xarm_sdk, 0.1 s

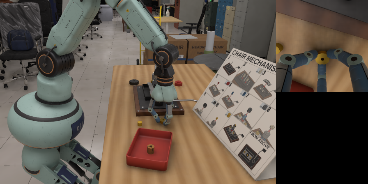R 433 -117 857, 0 1 -100, 100 -3 0, 21, tips 0 -18 146, 17 10 147, -16 9 147. Base. Camera 454 -907 1304, -14 91 -39, 99 15 0
arm.set_servo_cartesian([433.3, -116.6, 857.4, 180.0, -0.4, 88.4])
arm.set_gripper_position(128)
arm.move_thumb(0.0, -18.2, 146.4)
arm.move_index(16.8, 9.5, 146.9)
arm.move_middle(-16.2, 9.1, 146.6)
base.move(0.0, 0.0, 0.0)

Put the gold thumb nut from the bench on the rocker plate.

arm.set_servo_cartesian([433.3, -116.7, 864.9, 180.0, -0.3, 88.4])
arm.set_gripper_position(35)
arm.move_thumb(0.0, -5.3, 140.1)
arm.move_index(-0.9, -0.3, 136.7)
arm.move_middle(0.8, -0.5, 137.0)
